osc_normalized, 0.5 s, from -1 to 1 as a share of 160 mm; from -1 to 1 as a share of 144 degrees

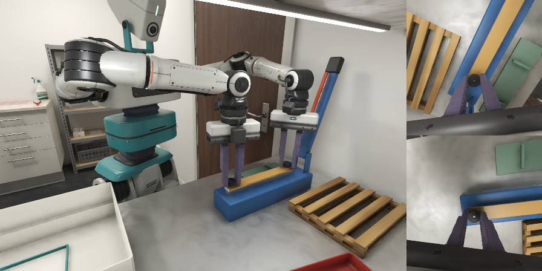R 516 -70 104, 1 0 -100, 63 77 1, 25. L 608 134 105, 0 0 -100, -98 -18 0, 26. Base. Camera 759 -511 398, -58 75 -31, 79 61 -1

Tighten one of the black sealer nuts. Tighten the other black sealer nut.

[-0.003, -0.002, -0.001, 0.001, 0.000, -0.418, 0.69, 0.000, 0.000, 0.000, 0.000, 0.000, -0.416, 0.69, 0.000, 0.000, 0.000]
